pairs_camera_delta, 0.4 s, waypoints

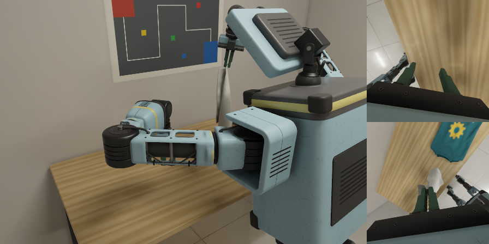R 196 -257 1171, -11 84 53, 97 21 -13, 6. L -81 145 1061, 2 92 38, -10 -38 92, 60. Base. Camera 779, -2 -92 -39

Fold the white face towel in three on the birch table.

R: position x=+1 y=+0 z=+0 rotation rx=+0.3 ry=+0.1 rz=-0.2 grip=+1 | L: position x=+1 y=+0 z=+0 | base forward=-6 left=+62 turn_left=+0.0
